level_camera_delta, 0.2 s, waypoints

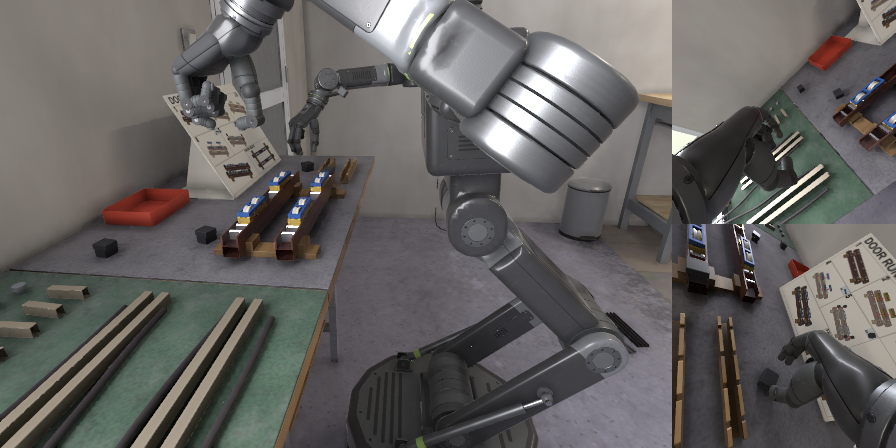R -102 275 1279, 1 100 -1, -76 0 -65, 41, tips 15 19 125, 24 75 125, 7 75 125, -10 40 66, -22 39 59. L -145 89 531, 0 100 0, 95 0 -32, 19, tips 16 -23 107, 17 -70 108, 6 -43 74, -10 -40 66, -22 -39 59. Base. Camera 1196, -1 38 92, 100 3 0

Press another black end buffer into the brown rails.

R499510502501501500501t500500500i500500500m500500500r500500499l500500500 L500500500500500500501t500500500i500500500m500500500r500500500l500500500 B500500500
